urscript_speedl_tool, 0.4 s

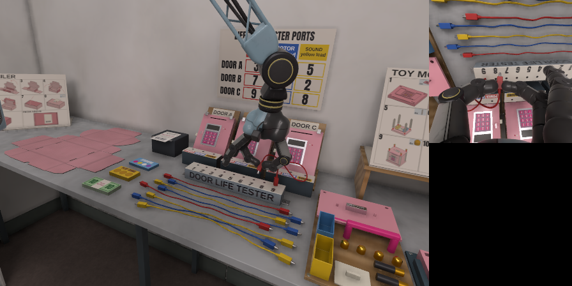R 145 291 631, 0 99 16, -86 -8 50, 5, tips 0 -17 157, 30 96 176, 0 12 159, -30 97 176. Base. Camera 402, 2 34 94, 100 -5 0

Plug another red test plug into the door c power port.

speedl(in_tool([-0.106, -0.017, -0.030, -0.07, -0.59, -0.38]), a=5)
rq_move(255)
set_thumb([0.000, 0.000, 0.000])
set_index([0.000, 0.000, 0.000])
set_middle([0.000, 0.000, 0.000])
set_ring([0.000, 0.000, 0.000])
set_base([0.000, 0.000, 0.000])
